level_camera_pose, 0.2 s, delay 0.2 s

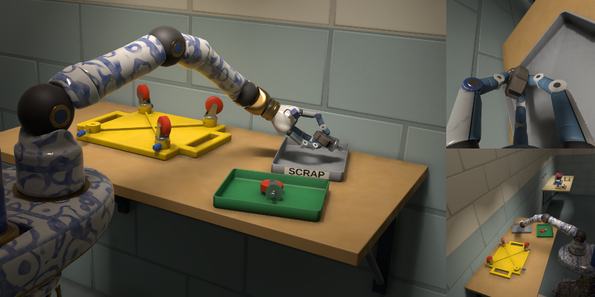R 286 524 1605, 86 50 -6, -50 87 4, 26, tips 0 -29 146, 15 8 145, -15 9 146. Base. Camera 595, 1 33 94, 100 -3 0
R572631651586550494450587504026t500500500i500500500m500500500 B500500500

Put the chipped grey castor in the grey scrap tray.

R572636652586550494450587504012t500522490i481484486m523481483
